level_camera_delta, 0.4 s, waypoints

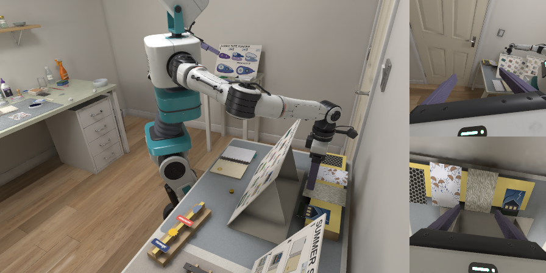R 359 607 746, -3 100 1, -47 0 -88, 106. L 24 288 1524, 73 36 -59, -47 -37 -80, 128. Base. Camera 704, -3 49 87, 100 6 0

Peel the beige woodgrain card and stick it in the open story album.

R491547503501500501500 L500500500 B500500500
